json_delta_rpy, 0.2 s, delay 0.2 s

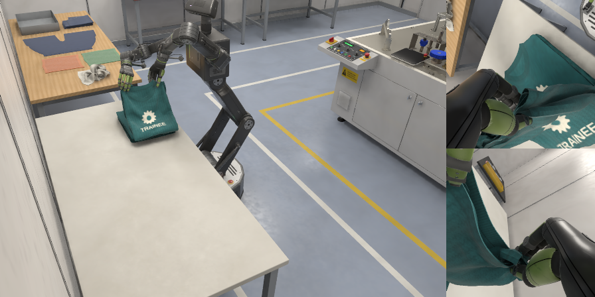R 546 62 269, 42 44 -79, -1 88 48, 2, tips 14 35 125, 22 52 126, 4 52 128, -13 47 122, -28 49 109. L 370 66 258, 42 45 -79, -3 87 49, 2, tips 15 -35 126, 22 -54 126, 4 -51 126, -13 -47 121, -28 -49 109. Base. Camera 993 2036 1274, -39 -72 -58, -89 46 2

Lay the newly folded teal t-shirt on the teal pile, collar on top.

{"right": {"position": {"x": -0.3, "y": -4.8, "z": -3.6}, "rotation": {"roll": 0.6, "pitch": 0.2, "yaw": 0.0}, "grip": 0.00}, "left": {"position": {"x": 0.4, "y": -4.2, "z": -4.1}, "rotation": {"roll": 0.8, "pitch": 0.3, "yaw": -0.1}, "grip": 0.00}}
